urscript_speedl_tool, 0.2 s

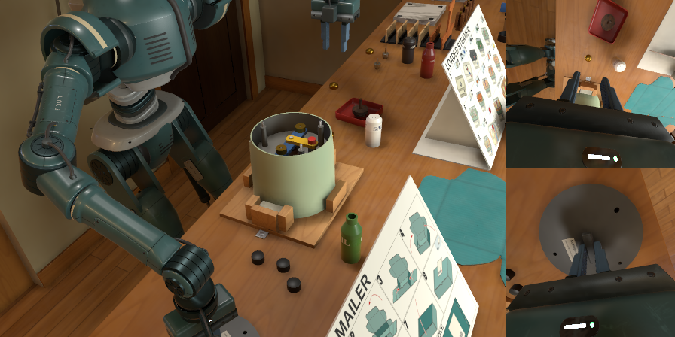R -149 749 481, 1 100 0, -82 1 -57, 15. L 163 506 1182, 0 100 1, 86 0 -51, 38. Base. Camera 761, -6 60 80, 100 10 0

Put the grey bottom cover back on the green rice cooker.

speedl(in_tool([-0.028, -0.043, -0.189, 0.00, -0.01, -0.58]), a=5) # right
rq_move(255) # right
speedl(in_tool([0.000, 0.000, 0.000, 0.00, 0.00, 0.00]), a=5) # left
rq_move(166) # left
set_base([0.000, 0.000, 0.00])
